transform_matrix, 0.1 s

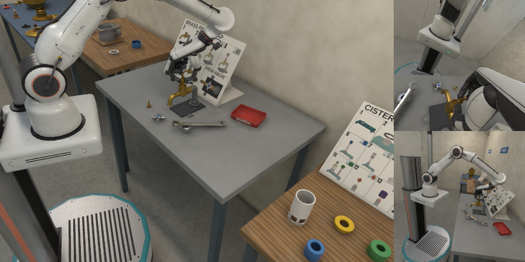R 538 148 979, -5 0 -100, -94 35 5, 6, tips 25 44 155, 26 79 158, 9 62 105, -14 57 94, -30 56 85. Base. Camera 223 -875 1570, 28 73 -62, 94 -33 4
matrix: -0.345 -0.937 -0.054 0.538 -0.939 0.345 0.002 0.148 0.016 0.051 -0.999 0.979; gripper: 0.006; thumb: 0.025 0.044 0.155; index: 0.026 0.079 0.158; middle: 0.009 0.062 0.105; ring: -0.014 0.057 0.094; little: -0.030 0.056 0.085
base: 0.000 0.000 0.000

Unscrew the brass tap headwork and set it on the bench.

matrix: -0.245 -0.968 -0.050 0.538 -0.970 0.244 0.013 0.149 0.000 0.052 -0.999 0.981; gripper: 0.000; thumb: 0.025 0.049 0.154; index: 0.026 0.076 0.156; middle: 0.009 0.062 0.104; ring: -0.014 0.057 0.093; little: -0.029 0.056 0.084
